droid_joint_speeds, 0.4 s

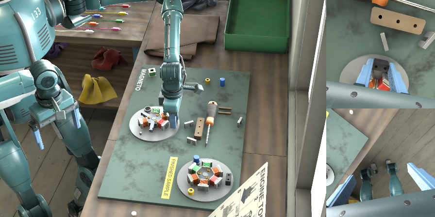R joints 102 31 -92 108 -79 91 -103, 408 -84 256, 0 0 -100, 0 -100 0, 110. L joints 89 62 -118 104 81 -62 83, 415 328 40, 1 0 -100, 63 -78 0, 31. Torso joints 388. Base. Camera 1441 -525 1301, -58 46 -67, 65 76 -5

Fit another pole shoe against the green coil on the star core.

[0.00, 0.00, 0.00, 0.00, 0.00, 0.00, 0.00, 0.00, 0.01, 0.01, 0.01, 0.00, 0.01, -0.01, -0.01, 0.58, 0.000, 0.000, 0.000, 0.000]
